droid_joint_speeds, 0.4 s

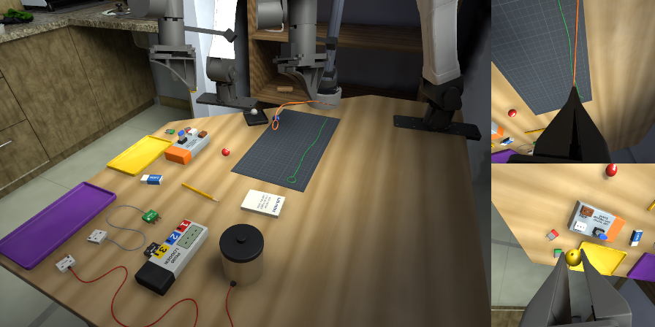R joints -5 -19 117 69 89 57, 279 -279 139, 23 0 -97, 86 47 20, 19. L joints 66 22 78 79 108 37, 223 1 120, 29 11 -95, 45 86 24, 0. Camera 864 91 411, -73 -31 -60, -36 93 -4

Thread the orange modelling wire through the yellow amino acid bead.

[0.18, 0.06, -0.18, -0.03, -0.06, -0.51, 0.81, 0.11, -0.23, 0.34, -0.32, 0.31, -0.45, 1.00]
